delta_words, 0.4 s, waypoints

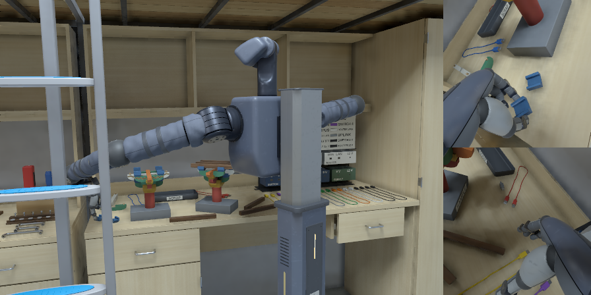R 236 321 1767, -6 96 -27, -77 12 63, 96, tips 15 -12 123, 21 106 124, 4 106 125, -13 107 122, -28 104 102. L -519 442 1460, 1 100 0, -47 1 -88, 14, tips 15 -27 125, 15 -68 126, 7 -43 68, -10 -41 61, -21 -40 55. Base. Camera 478, 0 11 99, 100 2 0

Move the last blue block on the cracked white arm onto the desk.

R right 0t500500500 L down 13 near 1 open 3t500503500i500497500m500500500r500500500l500500500
